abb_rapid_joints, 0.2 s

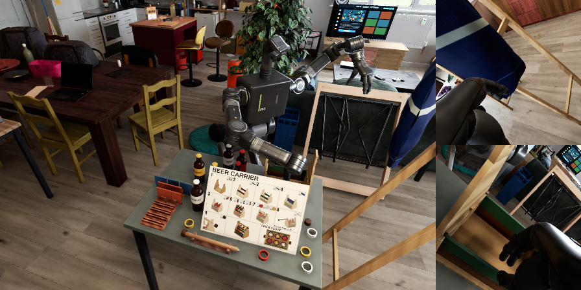R joints 88 27 -95 60 127 -94 -110, 491 -147 119, 0 4 -100, -78 62 2, 13, tips 15 33 124, 24 61 125, 7 61 126, -10 41 63, -22 40 57. L joints 18 119 22 112 115 -79 31, 338 357 459, 0 0 -100, -100 0 0, 96, tips 15 12 123, 24 -105 124, 6 -106 125, -10 -40 66, -21 -39 60. Torso joints 311. Base. Camera 1175 -856 993, -73 35 -59, 42 91 1
T_ROB_R: MoveAbsJ [87.9,27.2,-94.8,59.9,127.1,-94.3,-110.5], vmax, fine, tool0;
T_ROB_R: g_MoveTo 12.5;
T_ROB_R: Set_thumb [14.7,33.1,124.1];
T_ROB_R: Set_index [23.6,60.6,125.2];
T_ROB_R: Set_middle [6.6,60.7,125.6];
T_ROB_R: Set_ring [-9.9,40.8,62.8];
T_ROB_R: Set_little [-21.8,40.0,57.0];
T_ROB_L: MoveAbsJ [17.7,118.9,22.1,112.3,114.5,-78.9,30.7], vmax, fine, tool0;
T_ROB_L: g_MoveTo 96.0;
T_ROB_L: Set_thumb [15.1,12.3,123.0];
T_ROB_L: Set_index [23.9,-105.4,124.4];
T_ROB_L: Set_middle [6.1,-106.2,125.3];
T_ROB_L: Set_ring [-9.7,-40.4,66.4];
T_ROB_L: Set_little [-21.3,-38.8,60.0];
Set_torso [311.4];
Set_base [0.0,0.0,0.0];

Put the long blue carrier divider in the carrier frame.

T_ROB_R: MoveAbsJ [93.3,27.7,-94.3,61.2,130.1,-97.9,-107.1], vmax, fine, tool0;
T_ROB_R: g_MoveTo 11.9;
T_ROB_R: Set_thumb [14.8,33.3,124.1];
T_ROB_R: Set_index [23.6,60.1,125.2];
T_ROB_R: Set_middle [6.6,60.3,125.6];
T_ROB_R: Set_ring [-10.0,40.9,64.1];
T_ROB_R: Set_little [-21.8,40.0,58.8];
T_ROB_L: Set_thumb [15.0,12.0,123.1];
T_ROB_L: Set_index [23.1,-105.7,124.2];
T_ROB_L: Set_ring [-9.6,-40.6,66.3];
T_ROB_L: Set_little [-21.4,-39.5,59.4];
